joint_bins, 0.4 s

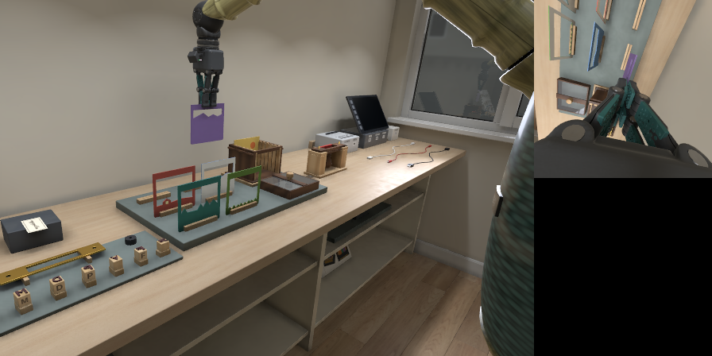R joints 129 1 -9 63 6 -67 93, 944 -312 294, 0 -1 -100, 98 -21 0, 1. Torso joints 594. Camera 265 543 424, 45 -84 -32, -87 -49 7

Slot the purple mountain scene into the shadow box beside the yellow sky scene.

132 148 121 131 119 129 111 0 128
